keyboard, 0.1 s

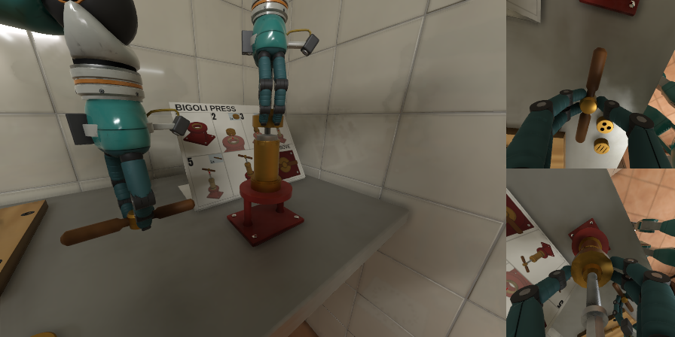R 26 0 334, 0 100 -2, 8 -2 -100, 51, tips 0 -33 145, 12 35 146, -12 34 146. L -156 130 206, 0 100 1, 69 0 -72, 14, tips 0 16 145, 12 -14 146, -12 -18 146. Base. Head 0 17. Camera 228, 0 30 96, 100 0 0

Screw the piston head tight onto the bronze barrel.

R> f6 x15 L> x14
